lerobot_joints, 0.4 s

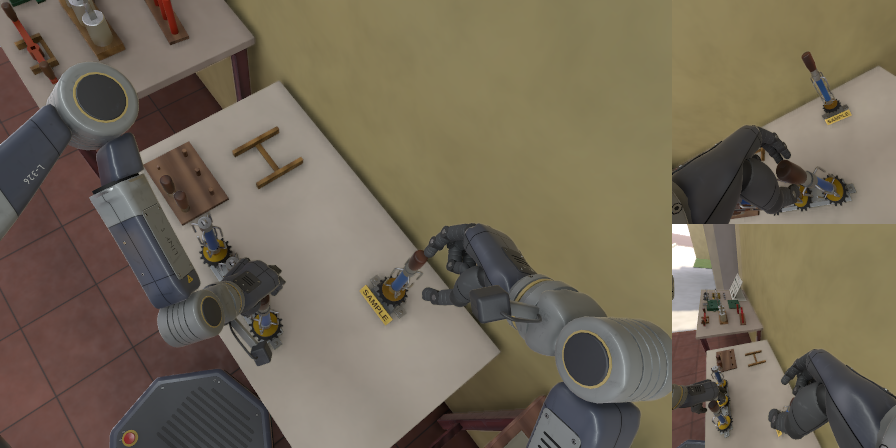R joints 58 79 -50 91 100 -91 12, 476 -212 1392, -21 37 -90, 87 49 0, 24, tips 15 20 124, 15 74 125, 7 43 74, -10 40 66, -22 39 60. L joints 5 81 -125 107 32 -77 123, 377 -9 1064, 0 0 -100, -100 4 0, 37, tips 15 -21 125, 23 -73 125, 6 -73 126, -10 -40 66, -21 -39 59. Torso joints 830. Base. Camera 232 -172 1946, 37 15 -92, 59 -80 10
{"right_j1.pos": 58.2, "right_j2.pos": 78.8, "right_j3.pos": -50.1, "right_j4.pos": 91.0, "right_j5.pos": 99.8, "right_j6.pos": -90.9, "right_j7.pos": 11.6, "right_grip.pos": 25, "right_thumb_x.pos": 14.6, "right_thumb_y.pos": 19.9, "right_thumb_z.pos": 124.2, "right_index_x.pos": 15.2, "right_index_y.pos": 73.9, "right_index_z.pos": 125.1, "right_middle_x.pos": 6.6, "right_middle_y.pos": 43.0, "right_middle_z.pos": 73.6, "right_ring_x.pos": -9.8, "right_ring_y.pos": 40.1, "right_ring_z.pos": 65.7, "right_little_x.pos": -21.7, "right_little_y.pos": 39.4, "right_little_z.pos": 59.5, "left_j1.pos": 4.5, "left_j2.pos": 80.7, "left_j3.pos": -125.3, "left_j4.pos": 107.4, "left_j5.pos": 32.4, "left_j6.pos": -77.3, "left_j7.pos": 122.6, "left_grip.pos": 38, "left_thumb_x.pos": 15.0, "left_thumb_y.pos": -20.7, "left_thumb_z.pos": 124.5, "left_index_x.pos": 23.3, "left_index_y.pos": -72.5, "left_index_z.pos": 125.3, "left_middle_x.pos": 6.1, "left_middle_y.pos": -72.6, "left_middle_z.pos": 125.5, "left_ring_x.pos": -9.6, "left_ring_y.pos": -40.2, "left_ring_z.pos": 65.6, "left_little_x.pos": -21.4, "left_little_y.pos": -39.3, "left_little_z.pos": 59.3, "t1.pos": 830.5, "forward.pos": 0.0, "left.pos": 0.0, "turn_left.pos": 0.0}

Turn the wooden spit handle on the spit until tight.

{"right_j1.pos": 58.2, "right_j2.pos": 78.8, "right_j3.pos": -50.1, "right_j4.pos": 91.0, "right_j5.pos": 99.8, "right_j6.pos": -90.9, "right_j7.pos": 11.6, "right_grip.pos": 25, "right_thumb_x.pos": 14.8, "right_thumb_y.pos": 19.9, "right_thumb_z.pos": 124.2, "right_index_x.pos": 15.1, "right_index_y.pos": 72.9, "right_index_z.pos": 125.1, "right_middle_x.pos": 6.2, "right_middle_y.pos": 43.5, "right_middle_z.pos": 73.4, "right_ring_x.pos": -9.8, "right_ring_y.pos": 40.1, "right_ring_z.pos": 65.6, "right_little_x.pos": -21.2, "right_little_y.pos": 39.3, "right_little_z.pos": 58.9, "left_j1.pos": 4.5, "left_j2.pos": 80.6, "left_j3.pos": -125.3, "left_j4.pos": 107.1, "left_j5.pos": 32.4, "left_j6.pos": -77.1, "left_j7.pos": 122.5, "left_grip.pos": 30, "left_thumb_x.pos": 15.0, "left_thumb_y.pos": -26.7, "left_thumb_z.pos": 124.5, "left_index_x.pos": 23.3, "left_index_y.pos": -67.5, "left_index_z.pos": 125.3, "left_middle_x.pos": 6.1, "left_middle_y.pos": -67.6, "left_middle_z.pos": 125.5, "left_ring_x.pos": -9.7, "left_ring_y.pos": -40.3, "left_ring_z.pos": 65.5, "left_little_x.pos": -21.1, "left_little_y.pos": -39.1, "left_little_z.pos": 59.3, "t1.pos": 830.5, "forward.pos": 0.1, "left.pos": 0.1, "turn_left.pos": 0.0}
